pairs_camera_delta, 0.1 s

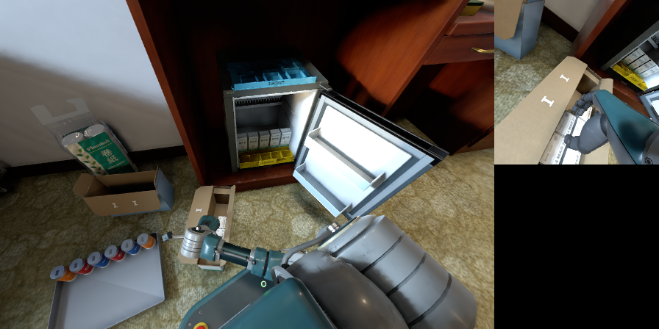R -167 289 745, -1 68 73, 6 -73 68, 46, tips 15 16 125, 24 78 126, 6 77 126, -9 40 66, -21 39 60. Base. Head -32 52. Camera 938, 0 -62 -79

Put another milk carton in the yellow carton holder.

position x=+0 y=-1 z=+1 rotation rx=+0.0 ry=-0.1 rz=+0.0 grip=-1 thumb thumb_x=+0 thumb_y=+0 thumb_z=+0 middle middle_x=+0 middle_y=+0 middle_z=+0 ring ring_x=+0 ring_y=+0 ring_z=+0 little little_x=+0 little_y=+0 little_z=+0 | base forward=+0 left=+0 turn_left=+0.0 | head pan=+0.1 tilt=+0.0
